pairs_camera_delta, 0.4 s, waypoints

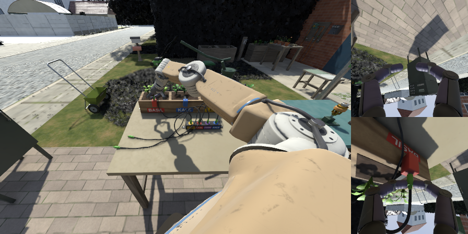R -151 -134 808, -38 33 86, -78 39 -50, 8, tips 0 -11 129, 0 13 130. L -600 470 18, -43 39 82, -74 37 -56, 25, tips 0 21 130, 0 -20 130. Base. Head -46 40. Camera 1363, 0 -77 -64

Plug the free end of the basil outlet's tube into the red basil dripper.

R: position x=+2 y=+14 z=+11 rotation rx=-0.5 ry=+0.3 rz=-0.4 grip=-8 thumb thumb_x=+0 thumb_y=+22 thumb_z=-17 index index_x=+0 index_y=-35 index_z=-31 | L: position x=+0 y=-1 z=+1 rotation rx=-0.1 ry=+0.0 rz=+0.0 grip=-1 thumb thumb_x=+0 thumb_y=+0 thumb_z=+0 index index_x=+0 index_y=-1 index_z=+1 | base forward=+0 left=+0 turn_left=+0.0
